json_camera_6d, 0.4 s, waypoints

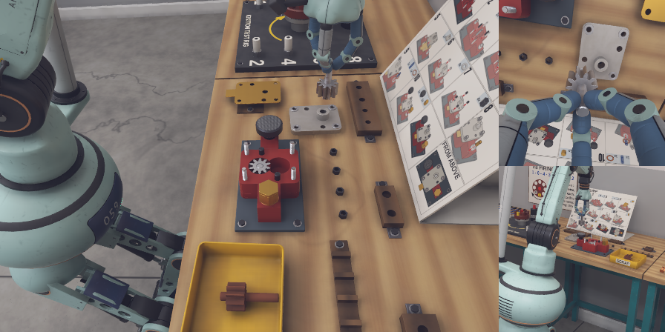R 140 -182 681, 7 68 73, 40 -69 61, 5, tips 0 -10 146, 9 5 146, -10 6 146. Base. Camera 1359, -7 -69 -72
{"arm": {"position": [0.140, -0.182, 0.681], "rotation": [-0.914, -0.249, 0.321, 0.400, -0.688, 0.605], "gripper": 0.005, "thumb": [0.000, -0.010, 0.146], "index": [0.009, 0.005, 0.146], "middle": [-0.010, 0.006, 0.146]}, "base": [0.000, 0.000, 0.000]}

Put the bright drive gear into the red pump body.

{"arm": {"position": [0.046, -0.072, 0.609], "rotation": [-0.965, -0.141, 0.220, 0.254, -0.712, 0.655], "gripper": 0.014, "thumb": [0.000, 0.010, 0.133], "index": [-0.016, -0.009, 0.127], "middle": [0.015, -0.009, 0.127]}, "base": [0.000, 0.000, 0.000]}
